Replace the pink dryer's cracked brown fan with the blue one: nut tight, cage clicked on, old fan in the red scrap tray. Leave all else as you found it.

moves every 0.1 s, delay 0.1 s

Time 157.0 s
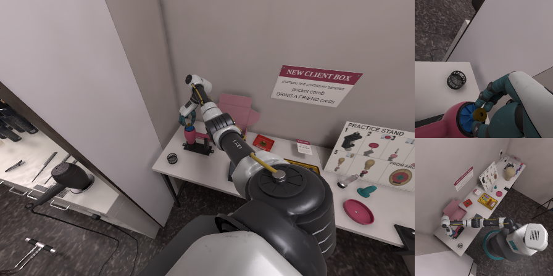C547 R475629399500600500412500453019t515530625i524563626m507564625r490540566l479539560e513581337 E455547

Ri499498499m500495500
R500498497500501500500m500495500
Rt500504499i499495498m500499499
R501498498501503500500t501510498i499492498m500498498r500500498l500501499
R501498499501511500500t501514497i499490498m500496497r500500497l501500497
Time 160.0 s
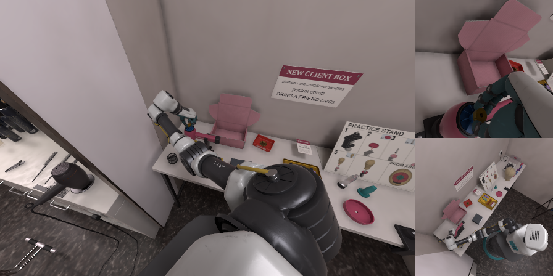C547 R475629399500600500588500548014t515530624i524559626m506560625r490543556l478541551e491598317 E455547

R499498499500493500500t500498500i500501500m500501500
R500498499500475500500t500496500i500503500m500503500
R500499498500457500500t500494499i500508499m500506499r500499501l500500501
R501499498500445500500t500496500i500510499m500507500r500498504l500500503
R501498498500443500500t500499500i499506499m500505500r500499503l500499503
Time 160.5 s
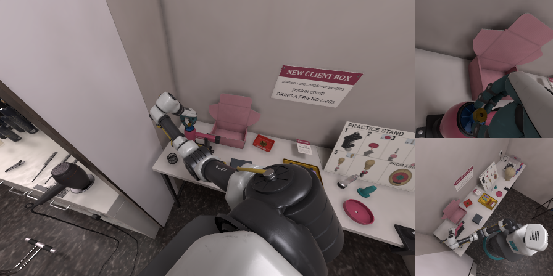C547 R475630399500600500570500571021t515526624i525562626m506563625r490543556l478541551e497604314 E455547

R501497499501442500500t500502500m500502500r500499507l501498506
R500498499501441500500i499499500r500499505l500499503
R500498498500441500500r500500504l500500503
R500498498500441500500i500499500r500500502l500500502
R500498498500441501500r500500502
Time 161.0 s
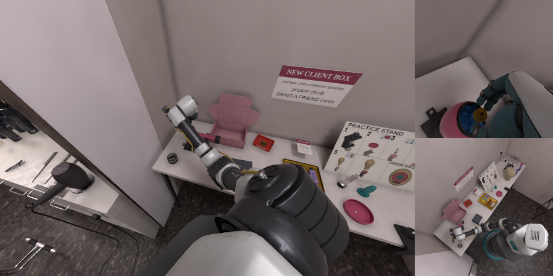C547 R475630399501600500481500598027t515526624i523568625m506568625r490541563l478540557e518614313 E455547

R500498499500442501500
R500498499499442501500l501500501
R500497499499443501500
R500498499499445501500r500500501
R500498500500448501500l500499501
